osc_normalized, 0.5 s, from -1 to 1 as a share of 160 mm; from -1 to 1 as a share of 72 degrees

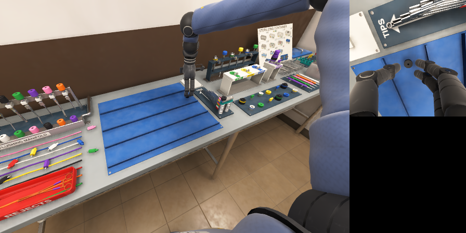R 817 -276 48, 0 0 -100, -99 16 0, 34, tips 0 -29 176, 15 28 178, -15 28 178. Base. Head -14 44. Camera 137 -26 537, 69 -17 -70, -24 -97 0

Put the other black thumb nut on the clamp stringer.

[-0.006, 0.001, -0.052, 0.000, 0.001, -0.006, 0.54, 0.000, 0.000, 0.000, 0.000, 0.000, 0.000, 0.000, 0.000, 0.000, 0.000, 0.000, 0.000, 0.000, 0.000]
